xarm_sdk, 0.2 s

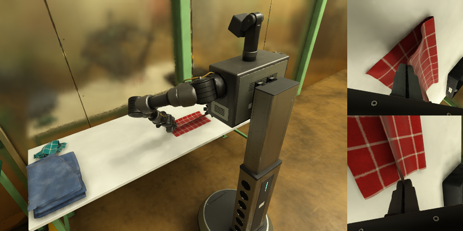R 525 -161 54, 69 -1 -72, 72 -1 69, 2. L 524 167 56, 44 -48 -76, 56 -51 65, 2. Base. Camera -564 793 964, 73 -43 -54, -54 -84 -7
right.set_servo_cartesian([525.0, -160.9, 53.7, 136.1, 0.0, 89.1])
right.set_gripper_position(13)
left.set_servo_cartesian([524.1, 167.5, 55.8, 139.5, 2.7, 45.6])
left.set_gripper_position(15)
base.move(0.0, 0.0, 0.0)

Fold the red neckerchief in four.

right.set_servo_cartesian([510.7, -160.9, 40.4, 135.1, -0.2, 89.1])
right.set_gripper_position(4)
left.set_servo_cartesian([508.8, 167.0, 41.7, 140.1, -0.1, 44.6])
left.set_gripper_position(0)
